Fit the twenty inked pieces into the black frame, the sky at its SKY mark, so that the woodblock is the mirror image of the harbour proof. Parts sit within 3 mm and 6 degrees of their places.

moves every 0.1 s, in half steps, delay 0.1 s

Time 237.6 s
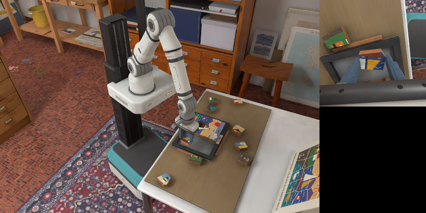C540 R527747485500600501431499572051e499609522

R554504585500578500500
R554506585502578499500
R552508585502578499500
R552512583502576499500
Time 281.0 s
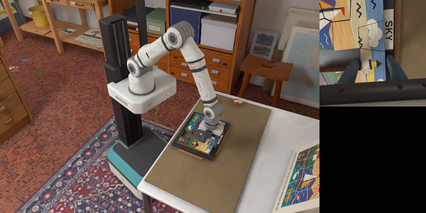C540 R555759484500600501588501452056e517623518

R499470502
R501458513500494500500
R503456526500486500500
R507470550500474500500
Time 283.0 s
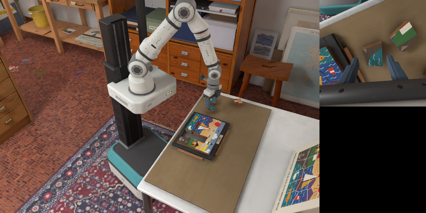C540 R565753554499600500569501572056e524611560

hold
hold
hold
R500518500
R500532500
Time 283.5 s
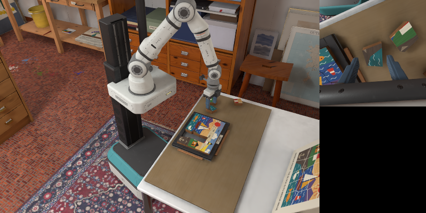C540 R565753554499600500570500572056e525612560

R500538500
R500532500
R500522500
hold
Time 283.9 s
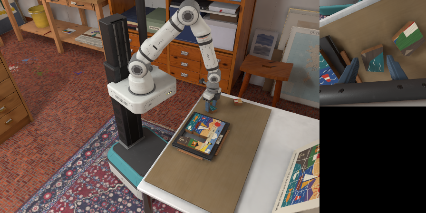C540 R565760554499600500570501572056e530616559

hold
R500500500500500500474
hold
hold
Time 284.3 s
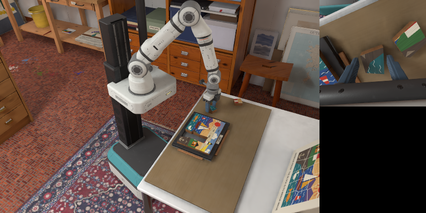C540 R565760554499600500570501572050e530616559

hold
hold
hold
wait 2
R498484499
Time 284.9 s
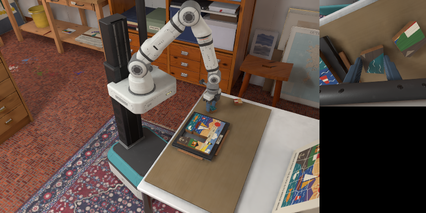C540 R565760554499600500570501572043e530616559

R498464499500498500500
R495448495500494500500
R491448489500488500500
R481464472500474500500
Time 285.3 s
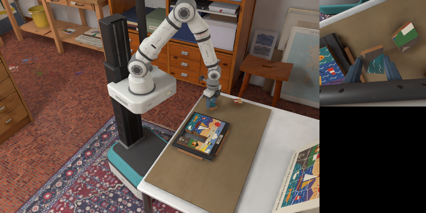C540 R564750552499600500566500575043e522610559

R467486454500456500500
R454498434500436500500
R443502420500420500500
R436502414498414499500
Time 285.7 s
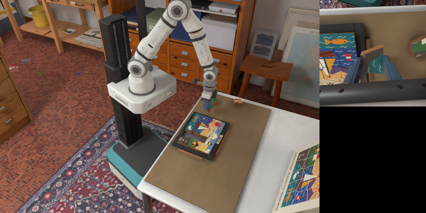C540 R553748537500600501520499598043e516607552

R435504412498412499500
R435504412498412501500
R437506412498412501500
R437510412498410499500
